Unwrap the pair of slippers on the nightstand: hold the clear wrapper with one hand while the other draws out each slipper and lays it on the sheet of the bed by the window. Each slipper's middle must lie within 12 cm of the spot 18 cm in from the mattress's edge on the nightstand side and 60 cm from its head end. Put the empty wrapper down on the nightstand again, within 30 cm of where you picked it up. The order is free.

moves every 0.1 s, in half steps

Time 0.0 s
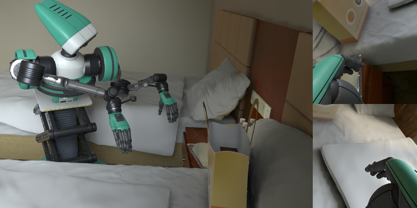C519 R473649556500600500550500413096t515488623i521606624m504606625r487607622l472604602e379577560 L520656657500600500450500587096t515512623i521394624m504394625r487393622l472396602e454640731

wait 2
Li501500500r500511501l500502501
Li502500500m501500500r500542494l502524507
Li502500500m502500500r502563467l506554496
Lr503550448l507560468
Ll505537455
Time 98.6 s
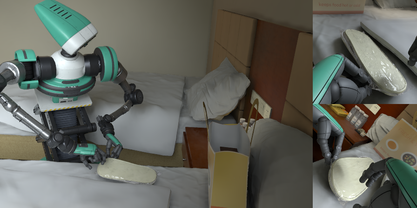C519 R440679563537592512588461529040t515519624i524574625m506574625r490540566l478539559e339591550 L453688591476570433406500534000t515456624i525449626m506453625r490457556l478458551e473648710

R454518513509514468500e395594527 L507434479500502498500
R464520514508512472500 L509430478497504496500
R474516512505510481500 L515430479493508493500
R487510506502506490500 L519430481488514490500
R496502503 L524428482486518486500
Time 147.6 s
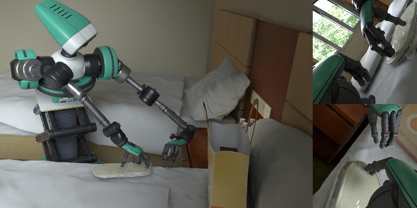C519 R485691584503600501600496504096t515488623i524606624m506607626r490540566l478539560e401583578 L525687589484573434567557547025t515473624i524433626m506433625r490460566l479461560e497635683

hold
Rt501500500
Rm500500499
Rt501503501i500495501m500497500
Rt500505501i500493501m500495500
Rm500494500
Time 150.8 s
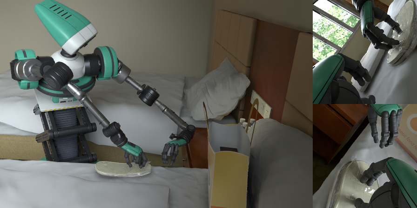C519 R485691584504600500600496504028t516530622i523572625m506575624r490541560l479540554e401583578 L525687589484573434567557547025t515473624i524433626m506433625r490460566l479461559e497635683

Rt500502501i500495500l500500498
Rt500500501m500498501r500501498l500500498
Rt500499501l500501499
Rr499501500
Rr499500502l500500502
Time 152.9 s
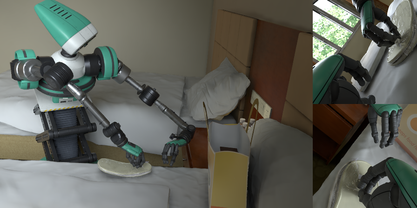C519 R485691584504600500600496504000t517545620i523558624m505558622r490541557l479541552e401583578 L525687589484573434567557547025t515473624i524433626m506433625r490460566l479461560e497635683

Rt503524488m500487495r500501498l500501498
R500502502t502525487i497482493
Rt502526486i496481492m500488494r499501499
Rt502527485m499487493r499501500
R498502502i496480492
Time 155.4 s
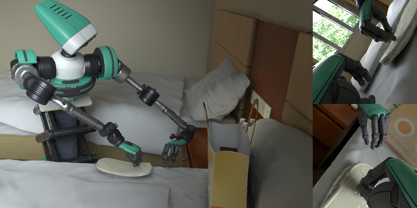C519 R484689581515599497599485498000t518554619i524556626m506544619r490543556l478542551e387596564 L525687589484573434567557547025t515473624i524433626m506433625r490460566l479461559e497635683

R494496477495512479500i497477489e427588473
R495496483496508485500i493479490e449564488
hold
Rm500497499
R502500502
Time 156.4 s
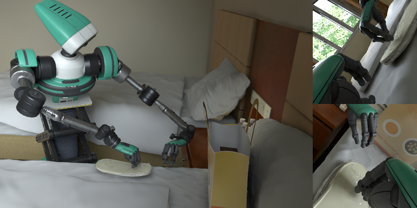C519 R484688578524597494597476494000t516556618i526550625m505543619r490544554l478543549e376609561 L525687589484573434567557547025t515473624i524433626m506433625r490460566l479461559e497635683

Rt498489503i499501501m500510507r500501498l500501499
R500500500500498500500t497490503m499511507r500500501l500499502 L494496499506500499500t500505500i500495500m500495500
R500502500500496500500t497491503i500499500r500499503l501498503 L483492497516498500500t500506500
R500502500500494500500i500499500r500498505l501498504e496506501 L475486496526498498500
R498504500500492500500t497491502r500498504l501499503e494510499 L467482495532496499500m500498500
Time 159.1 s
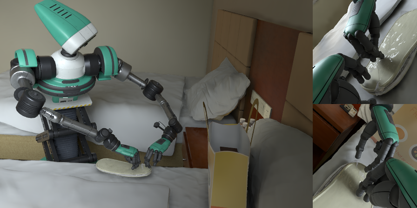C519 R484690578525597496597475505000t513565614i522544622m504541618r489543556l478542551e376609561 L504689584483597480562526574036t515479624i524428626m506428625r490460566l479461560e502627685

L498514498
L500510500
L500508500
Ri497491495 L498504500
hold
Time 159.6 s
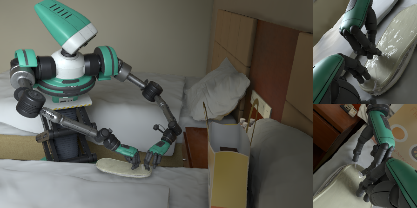C519 R484690578525597496597475505000t514565614i522543621m504541618r489543556l478542551e376609561 L504692584483597480562526574036t515479624i524428626m506428625r490460566l479461560e501628684

Rt505508495i497492496r500501499l500500499
Rt503501500i499496498m501502501r500501498l500501498
Rt502496503i500499499m501504502 Li500499499
R500494500t500489506i500503500m500507503r500499501l500499501e498502498
R500490500t497473510i502513501m500518505r500498505l501498505e495502497
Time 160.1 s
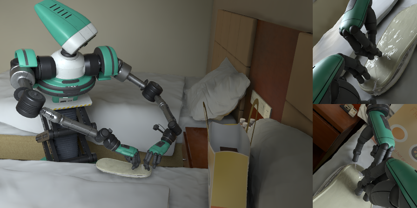C519 R484690578525597496597475505000t517565614i524544622m505542619r490544554l478543549e376610561 L504692584483597480562526574036t515479624i524428625m506428625r490460566l479461560e501628684

R500486500t496465512i502522502m500521506r500497507l501497506e493500497
R500482500i503521502m500525506r500499506l501498508e493496497 Li500500501
R496480503t497469509i503518502r500499504e493492495
R494480501t498475504i500510501m501511502e493488493
R483480497i499504501r500500502e482488489
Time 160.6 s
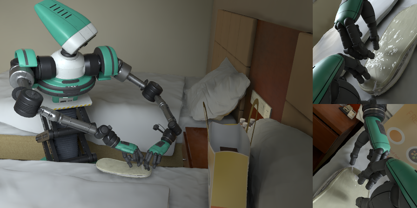C519 R483685578525597496597475505024t513530626i527568623m505569625r490541563l478539559e374608559 L504692584483597480562526574036t515479624i524428626m506428625r490460566l479461560e501628684

R469478495i498501501r500500502l501500501e469488483
R455478495t501498500r500500502e456488479
R448478492i499500501r500500502e450486479
R446478490e446484480 Li500500499
R444480493500498500500t501500499e447482482
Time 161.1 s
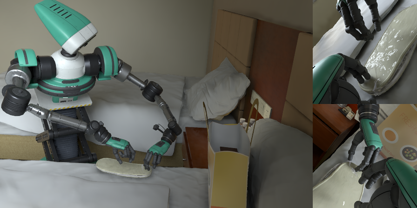C519 R474680576525597496597475505030t514524625i525570625m506570625r490541566l479539560e362605554 L504692584483597480562526574036t515479624i524428626m506428625r490460566l479461560e501628684

R440486491502496500500e441486485
R436490490501494496500i499499500m501500500e433490488
R429498489503490493500e424496492 Li500500501
R423504490505486491500e417502497
R423508488506486489500
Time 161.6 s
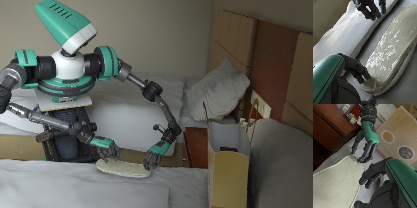C519 R455678573530595500595470512030t515524624i524569625m507570625r490541566l479539560e343604551 L504692584483597480562526574036t515479624i524428626m506428625r490460566l479461560e501628684

R421508488506486489500
R421508488506484489500 L500500500
R423508488506484489500
R432508490506486489500
R444506491505490491500
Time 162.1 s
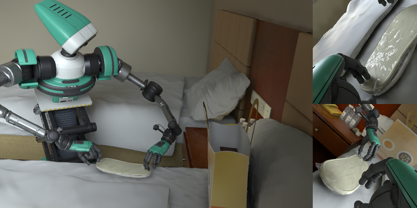C519 R435680570539591509589460522030t515524624i524569625m507570625r490541566l479539560e327599553 L504692584483597480562526574036t515479624i524428626m506428625r490460566l479461560e501628684

R467504493503494495500 Li500500499
R488502498
hold
hold
Li500500501
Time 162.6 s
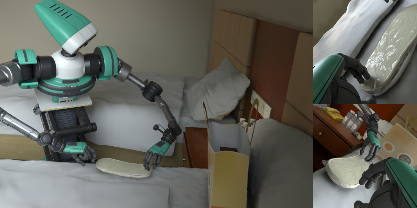C519 R431680570541590511587457523030t515524624i524569625m507570625r490541566l479539560e324597553 L504692584483597480562526574036t515479624i524428625m506428625r490460566l479461560e501628684

hold
R500500500
R500500498
hold
R500500500
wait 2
R506502515498498500500t500504500i500496500m500496500
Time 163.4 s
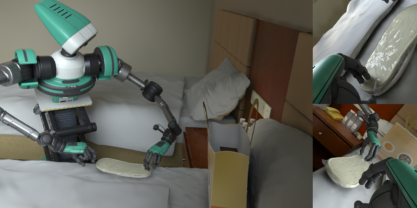C519 R431681570541591511587458523030t515525624i524569625m507570625r490541566l479539560e325597553 L504692584483597480562526574036t515479624i524428626m506428625r490460566l479461560e501628684

R513504532496496503500t501506499i500498500m500498500l500500499 Li500499499
R518506548494494503500t500502500l500500499
R521506553494494503500t500503500i500499500m500498500
R523506557494494501500t501511497i499494499m499494498r500500498l500500498
R523506557494496503500t500501500i499500500m500499500r500499500l500500501 Li500500501
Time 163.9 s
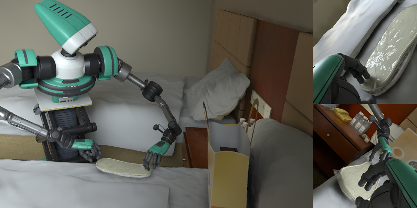C519 R436683582538592509587461530014t515534623i523563625m506564624r490541565l478539558e328603553 L504692584483597480562526574036t515479624i524427625m506428625r490460566l479461560e501628684

R521508557494496503500t500497501i500501501m500500501
R521506555494494503500r500500501
R521508555496494501500 Li500501500
R523506555496494501500
R520506550496496503500t500499500
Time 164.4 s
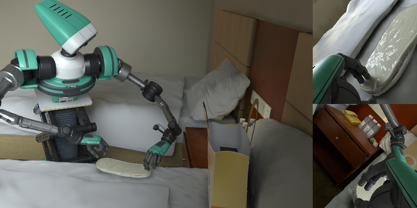C519 R441685596536593507586464535021t515529625i524566626m506565626r490540566l478539560e333613554 L504692584483597480562526574036t515479624i524428626m506428625r490460566l479461560e501628684

R516504540496496503500
R508504525496498501500
R504500510
hold
hold
R501504504
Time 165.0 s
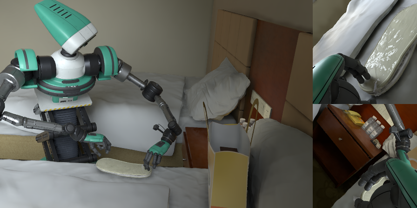C519 R443685601535594505586466537022t515528624i524566626m506565626r490540566l478539560e336616555 L504692584483597480562526574036t515479624i524428626m506428625r490460566l479461560e501628684

R502510510
R502514510
R501516508
R501518504
R500518502
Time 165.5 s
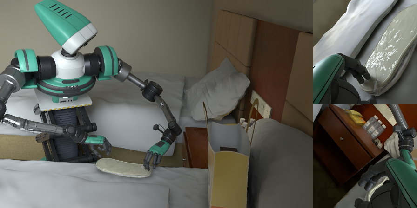C519 R444689603535594505586466537022t515528624i524566626m506565626r490540566l478539560e336620557 L504692584483597480562526574036t515479624i524428626m506428625r490460566l479461560e501628684

R500516500
R500514500
hold
hold
hold
R500500500
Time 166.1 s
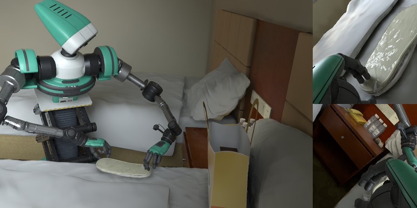C519 R444692603535594505586466537022t515528624i524566626m506565626r490540566l478539560e337622558 L504692584483597480562526574036t515479624i524428626m506428625r490460566l479461560e501628684

Rt500503500i500496500m500497500
Rt500505500i500493500m500494500 Li500500499
R502500498t500505500
R501500496t500505500i500493500m500494500
Rt500505500i500493500m500494500
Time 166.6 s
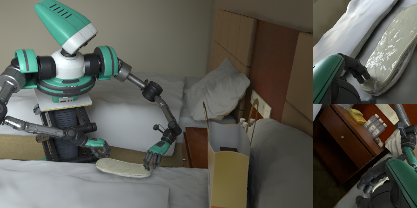C519 R444692602535594505586466537008t515534625i524557626m506558626r490540566l478539560e337622558 L504692584483597480562526574036t515479624i524428625m506428625r490460566l479461560e501628684

R499500496t500505500i500493500m500494500 Li500500501
Rt500505500i500492499m500494500
Rt500505500i500493498m500494499
R500500500t500505499m500494499
Rt500507499m500494499
hold
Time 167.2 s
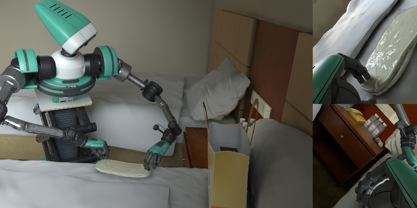C519 R444692602535594505586466537000t515539625i524548625m507551627r490540566l478539560e337622558 L504692584483597480562526574036t515479624i524428626m506428625r490460566l479461560e501628684

Rm499497498
Rt501512496i498497499m499492496r500500499l501500499
Rt502521491i497492497m498487493r500500497l501500497
Rt503528487i496488495m498483491
Rr500500497l501500497
Rr500500497l501501497
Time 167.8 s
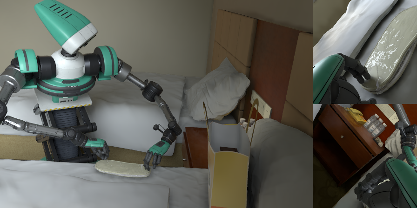C519 R444692602535594505586466537000t516543624i526547625m505550627r490540563l479539557e337622558 L504692584483597480562526574036t515479624i524428626m506428625r490460566l479461560e501628684

hold
Rr500500497l500500498 Li500500499
R500500498l500500498
R496500490500496500500r500501497l500500498
R493500479500492500500l500501498
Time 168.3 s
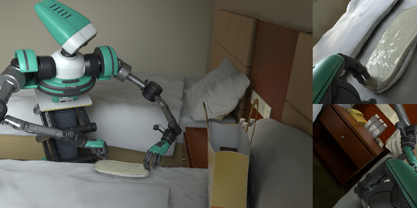C519 R444693601535594506585466539000t516546623i526547625m505549627r490540558l479540553e337620557 L504692584483597480562526574036t515479624i524428625m506428625r490460566l479461560e501628684

R491498469500488500500r500501498 Li500500501
R489500467500486500500r500501498l500501499
R490500465500486500500l500501499
R490500465500488502500r499501499
R492500465500488502500r499502499
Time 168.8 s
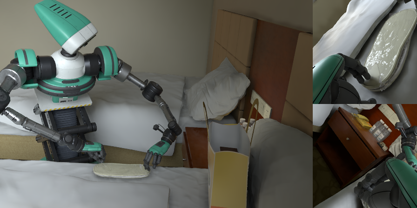C519 R441692592534594510580466548000t516547623i526547625m505549627r490542556l478541551e343607552 L504692584483597480562526574036t515479624i524428626m506428625r490460566l479461560e501628684

R492500465500486500500
R493500469500486500500
R496498472500490500500
R498500484500494502500
R499500494
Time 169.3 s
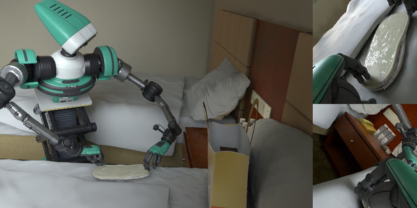C519 R440693586533594513576466556000t516547623i526547625m505549627r490543556l478542551e349598551 L504692584483597480562526574036t515479624i524428626m506428625r490460566l479461560e501628684

hold
Li500500499
Rt502520491i494491496 L500498500
Rt501518492i494492497m500487493 L496490503504496497500
Rt501516493m500488493 L493482507507494495500
Rt501515493i496490496 L488484514505494495500i500500501
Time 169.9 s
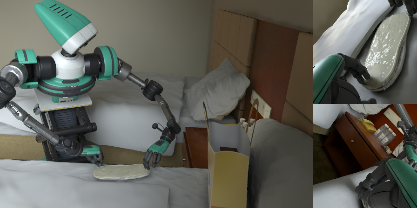C519 R440693585533594513576466556000t515546623i523550625m504548627r490543556l478542551e350597551 L503690585486597482561523576036t515479624i524428625m506428625r490460566l479461560e502627685

Rt502515494m501489494 L486492516503496495500
Rt502514494i498490496m501490494 L488504516e506488515
L491512509
Ri497493497 L497516505
L496516503
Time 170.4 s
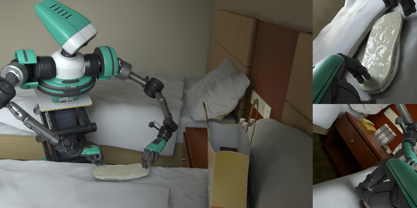C519 R440693585533594513576466555000t516546623i525548625m506545625r490543556l478542551e350597551 L501691588488598484560520578036t515479624i524428626m506428625r490460566l479461560e503625689

Rt501514494 L498510500
hold
Rt500497501i500501500m500505500r500499504l501499503
Rr500498506l501498505
Rr500498507l501498506
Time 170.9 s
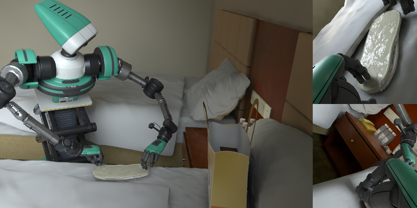C519 R440693585533594513576466555000t515546624i524550626m506547624r490542559l479540554e350597551 L501693588488598484560521578036t515479624i524428626m506428625r490460566l479461560e502625689

Rt500499500i500499500m499503501 L502500502
Ri501500500r500499503 L509500503
Rt501498499m499503501l500500501 L515500504i500499499
L519500503
Rm500503501 L519500503i500501499
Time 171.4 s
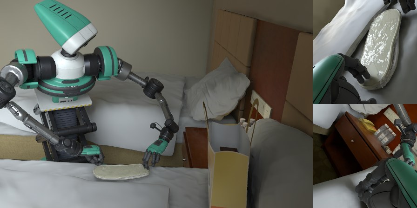C519 R440693585533594513576466555000t516546622i525550626m505548624r490540564l479539558e350597551 L503693588488598484560521578037t515479624i524426625m506427625r490460566l479461560e502625689

Rt501500500r500501498l500500499 L517500503
Rt501500500m500503501l501501498 L519500503500500500500i500502500
Rt501502499i499497499m500497500r500501498 L519500503
Rt501508497i498494498m500494499r500500498l500501498 L517498503i500502501
Rt502512496i497492497m500493498r500500497l500500498 L515500504
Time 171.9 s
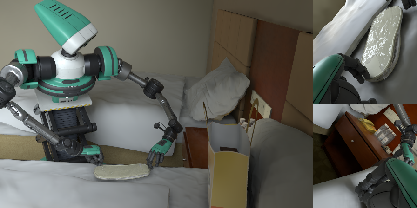C519 R440693585533594513576466555000t515545622i525549625m505546624r490541562l479540556e350597551 L508693589487598484560521578036t515479624i524427625m506427625r490460566l479461560e502626688

Rm500494497l500500498 L512500502
Rt502513496r500501497l501501498
Ri497492497r500501497l500501498
Rl500501498 Li500499500
Rt502512495r500501498l500501498
hold
Rr500501499
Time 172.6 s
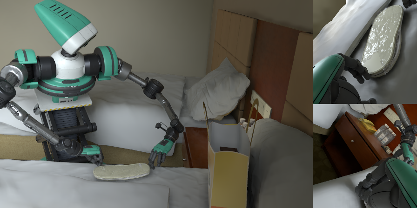C519 R440693585533594513576466555000t515547623i525549625m504545625r490542557l478542552e350597551 L510693590487598484560521578036t515479624i524428626m506427625r490460566l479461560e502626687

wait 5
Li500499499
L500496500502502498500
L500484498507504493500
L497476496513504490500
L487476496511504492500i500500501
L477486494507504495500
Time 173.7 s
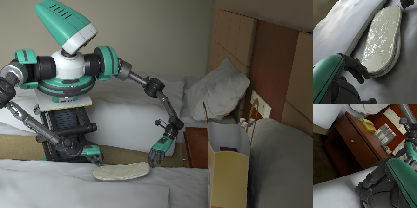C519 R440692585533594513576466555000t515547623i525549625m504545625r490543556l478542551e350597551 L509689589492599490563512577036t515479624i524428625m506427625r490460566l479461560e504623686

L467494493504502497500
Rt500496501i499501500m502505501r500499502l501499502 L464498491
Ri500502500m502506501r500498505l501498505 L467502493
Rr500498506l501498506 L475506494
Rt499498500m500503501r500499505 L486514498
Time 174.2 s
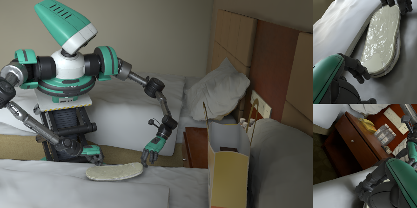C519 R440693585533594513576466555000t515546623i525550626m506548625r490541561l479540556e350597551 L501689587493599492564510577036t515479624i524428626m506427625r490460566l479461560e504624686

Rt500505498i499495498m500495499r500500502l500500501 L496518499e499502496
Rt501510496i498492497m499492497r500501498l500500498 L500520500
Rt501513495i497492497m499492497r500500497 L500516500
Ri496493497m500493496r500500497l500500498
Rr500500497l500501498 L500502500
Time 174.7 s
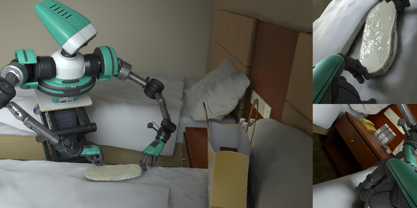C519 R440693586533594513576466556000t514547623i524548625m503544624r490541560l479540555e350597551 L500694587493599492563510577036t515479624i524428626m506427625r490460566l479461560e503625685

Ri497493497m502495497l501501498
Rr499501497l500501498
Rl500501498 Li500499500
Rt502513495
Rr500501499l500501499
Rl500500499 L506498501
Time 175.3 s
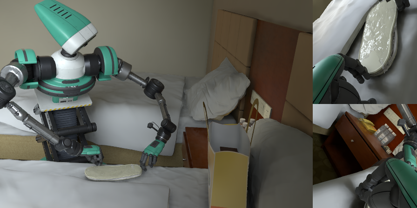C519 R440693585533594513576466555000t515546623i524548625m505545625r490542557l478542552e350597551 L500694587493599492564511577036t515479624i524428625m506427625r490460566l479461560e503625685

Rr500501499 L510498502
L512500502
L512500502
L512498502
L512498502
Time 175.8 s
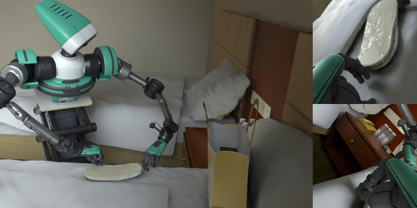C519 R440693585533594513576466555000t515547623i524548625m505545625r490543556l478542551e350597551 L503694588493599492564511577036t515479624i524427625m506427625r490460566l479461560e503625685

L513500504
L509500503
hold
L502498500
hold
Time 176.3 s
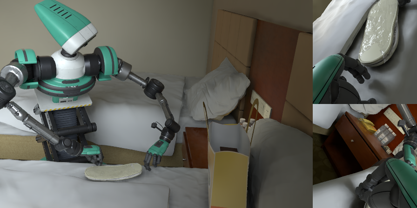C519 R440693585533594513576466555000t515547623i524548625m505545625r490543556l478542551e350597551 L505694588493599492563510577036t515479624i524427625m506427625r490460566l479461560e503625685

hold
hold
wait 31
R497492509t502512495i497493497 L498490500
R496486515t501503498i499500500m501501499r500499502l501500501 L496480501
R492480513t500488501i501512501m501515502r500499504l501498506 L496472501
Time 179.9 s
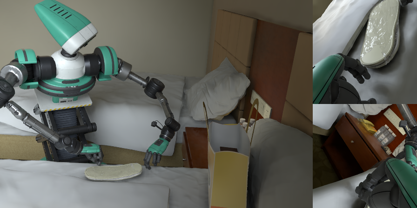C519 R440691587533594513576466555000t515546623i524550626m506546624r490542557l478541552e349597550 L505691588493599492564510577036t515479624i524427625m506427625r490460566l479461560e504624685

R489476510t500479501i501520501m501519501r500498508l500499505 L496470501
R482472503t499478502i501516500m501522502l500499504 L492474499
R477470495i499511499m500513500r500500504 L486480498
R468478491r500500502l500500502 L477488495
R464488487500502500500r500500502 L471492494
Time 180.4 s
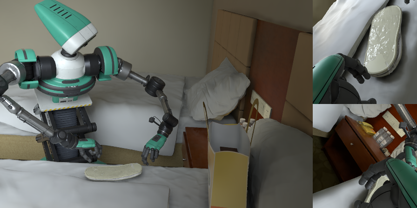C519 R434684587533594513576466555029t515525624i524569625m506569626r490541565l478540558e343591550 L501686587493599492564510577036t515479624i524427625m506427625r490460566l479461560e505622687

R461494486 L467498493
R466498487l501500501 L467498493
R479498493 L467498493
L473498496
Rl500499501 L483498497
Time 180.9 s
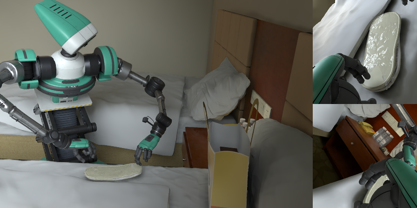C519 R428684585533594513576466555030t515524624i523569625m506570626r490541566l479540559e337589550 L493686586493599492564510577036t515479624i524427625m506427625r490460566l479461560e504622687

hold
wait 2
Rt500499501i500502501m500499499
Rt500491501i499511502m499491494
Rt500479502i496523502m499478478
Rt500470499i495530498m500478464
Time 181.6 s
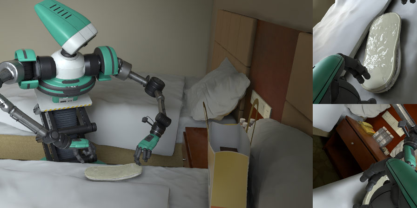C519 R428684584533594513576466555040t515515626i522582628m505558617r490540566l478539560e337589550 L493685586493599492564511577036t515479624i524427625m506427625r490460566l479461560e504623687

Rt500473497i494524496m501485460
Ri495513497m501496473
hold
Rm500500496
hold
Rt501506501i500497501
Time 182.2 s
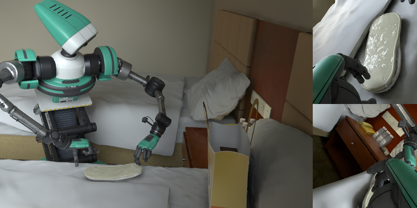C519 R428684585533594513576466555070t515488623i515604624m506544575r490540566l478539560e337589550 L493685586493599492564511577036t515479624i524427625m506427625r490460566l479461560e504623687

Rt501512501i500492501
Rt500515501i500488501
Rt500512500i500491500
Rt500512500i500495499
Rt500513500i500493499
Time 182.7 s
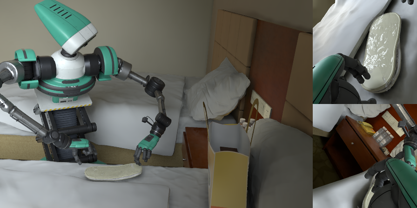C519 R428684585533594513576466555045t515507624i515590626m506543575r490540566l478539560e337589550 L493685586493599492564511577036t515479624i524427625m506427625r490460566l479461560e504623687

Rt500513500i500490500
Rt500511500i500490500
Rt500509500i500489500
Rt500508500i500488500
Rt500503500
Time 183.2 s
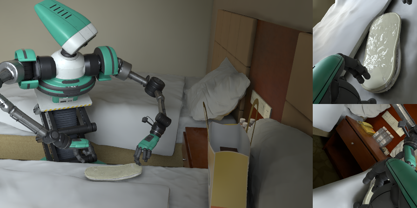C519 R428684585533594513576466555020t515523625i515574626m506543575r490540566l478539560e337589550 L493685586493599492564511577036t515479624i524427625m506427625r490460566l479461560e504623687

Rt500504499i500493499m500500499
Rt500501500
Rt500502499i500496499
Rt501509498i501490498m500500498r500500498l501500498
Rt499500500i500501500m500500501r500499500l501500500
